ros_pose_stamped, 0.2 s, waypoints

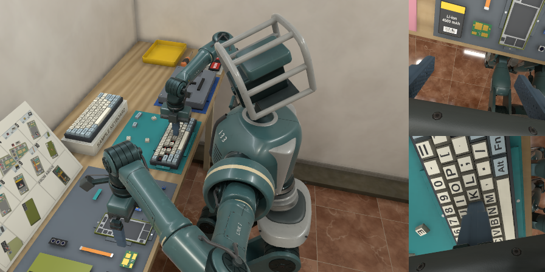R 340 -205 43, 1 0 -100, -100 0 -1, 0. L 288 345 205, 0 0 -100, 0 -100 0, 110. Base. Camera 35 795 887, 14 -76 -64, -97 -22 4
right_pose: {position: {x: 0.3402, y: -0.2047, z: 0.0432}, orientation: {x: -0.706, y: 0.709, z: -0.003, w: 0.003}}
right_gripper: {position: 0.0000}
left_pose: {position: {x: 0.2877, y: 0.3445, z: 0.2051}, orientation: {x: 1.000, y: 0.000, z: 0.002, w: 0.001}}
left_gripper: {position: 0.1100}
base: {forward: 0.0000, left: 0.0000, turn_left: 0.000}

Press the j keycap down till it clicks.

right_pose: {position: {x: 0.3403, y: -0.2048, z: 0.0305}, orientation: {x: -0.705, y: 0.709, z: 0.000, w: 0.000}}
left_pose: {position: {x: 0.2889, y: 0.3441, z: 0.2047}, orientation: {x: 1.000, y: 0.000, z: 0.001, w: 0.001}}
base: {forward: 0.0000, left: -0.0001, turn_left: 0.000}
